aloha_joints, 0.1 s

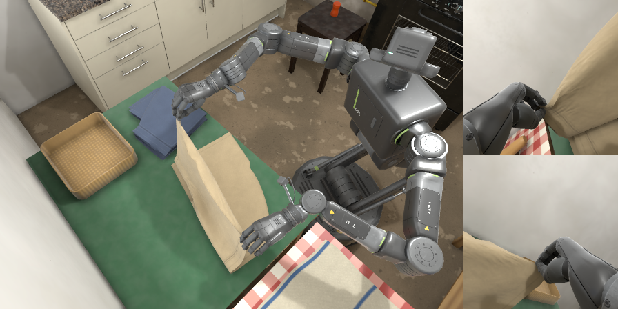R joints 106 35 -79 82 42 -47 52, 743 -138 1067, 59 12 -80, 78 15 60, 0, tips 13 52 119, 19 57 125, 3 57 126, -12 52 122, -28 54 109. L joints 88 56 -76 108 15 -65 76, 664 286 950, 59 12 -80, -78 -16 -61, 0, tips 16 -50 121, 25 -58 126, 4 -57 125, -12 -51 122, -27 -53 109. Torso joints 178. Base. Camera 794 533 1871, -17 -51 -85, -95 32 0
[1.536, 0.969, -1.325, 1.879, 0.265, -1.141, 1.322, 0.00, 0.016, -0.050, 0.121, 0.025, -0.058, 0.126, 0.004, -0.057, 0.125, -0.012, -0.051, 0.122, -0.027, -0.053, 0.109, 1.852, 0.615, -1.387, 1.435, 0.733, -0.827, 0.906, 0.00, 0.013, 0.052, 0.119, 0.019, 0.057, 0.125, 0.003, 0.057, 0.126, -0.012, 0.052, 0.122, -0.028, 0.054, 0.109, 0.178, 0.000, 0.000, 0.000]

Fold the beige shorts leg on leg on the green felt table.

[1.553, 0.944, -1.317, 1.813, 0.292, -1.111, 1.282, 0.00, 0.019, -0.073, 0.107, 0.020, -0.038, 0.116, 0.004, -0.048, 0.120, -0.013, -0.051, 0.122, -0.027, -0.053, 0.109, 1.875, 0.526, -1.384, 1.273, 0.788, -0.787, 0.820, 0.00, 0.019, 0.072, 0.107, 0.020, 0.039, 0.117, 0.004, 0.046, 0.120, -0.012, 0.052, 0.122, -0.027, 0.054, 0.109, 0.178, 0.000, 0.000, 0.000]
